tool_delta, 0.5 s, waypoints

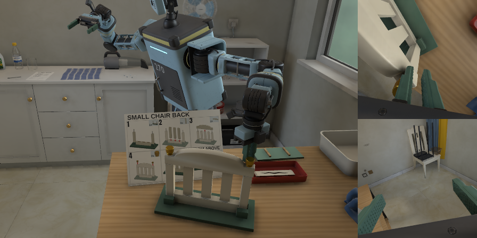R -495 273 1588, -40 29 -87, -92 -9 39, 110. L 247 555 865, 2 100 1, 84 -2 55, 15. Base. Camera 812, 1 43 90, 100 -3 0

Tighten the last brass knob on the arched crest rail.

R501500501 L497498500501499626501 B500500500
